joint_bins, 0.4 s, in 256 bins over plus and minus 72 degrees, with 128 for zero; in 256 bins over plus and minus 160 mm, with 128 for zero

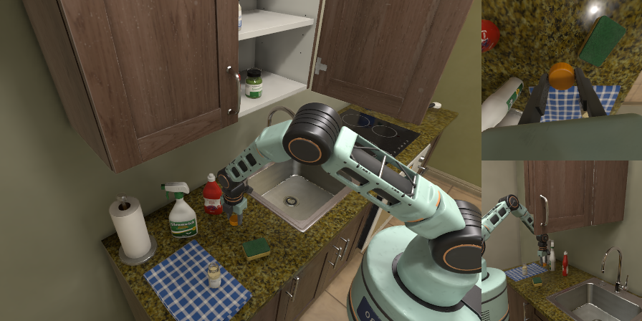R joints 46 56 -20 91 22 38 -101, 322 -526 1033, -5 -3 -100, -42 91 0, 38. Torso joints 371. Camera 671 122 1851, -40 -70 -59, -87 49 1

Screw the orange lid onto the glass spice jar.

110 125 129 131 119 126 131 89 128
